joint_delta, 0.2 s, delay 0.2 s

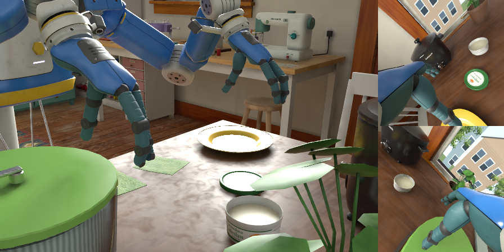R joints 53 45 -38 119 42 -100 62, 568 -108 185, 0 0 -100, 100 0 0, 96, tips 15 -12 123, 21 106 124, 4 106 125. L joints 21 49 1 122 45 -95 26, 544 303 167, 0 0 -100, -100 6 0, 96, tips 15 22 117, 21 -114 119, 4 -115 120. Torso joints 538. Camera 940 -418 368, -59 74 -32, 78 62 1

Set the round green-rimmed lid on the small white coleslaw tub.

L513425371442405599482500t500492503i500510504m500507503
